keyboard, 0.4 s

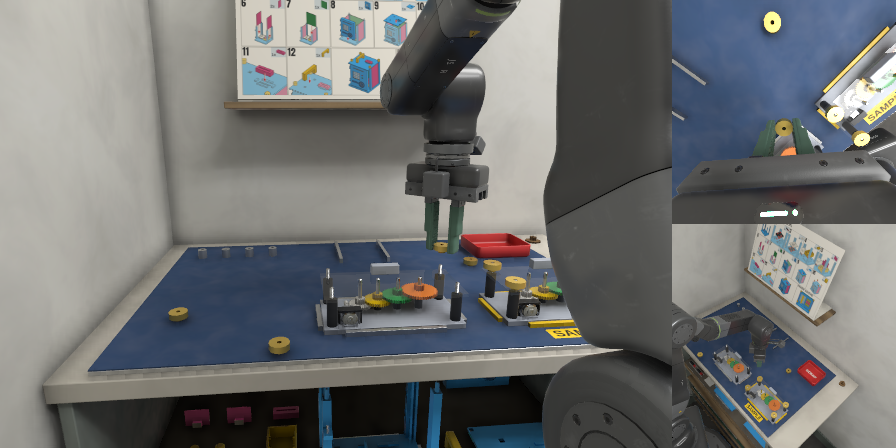R 163 189 612, 0 100 0, 78 -1 -62, 24. Base. Camera 1074, 0 25 97, 100 0 0

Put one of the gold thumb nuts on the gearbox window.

> a11 r7 s41 q35 x24
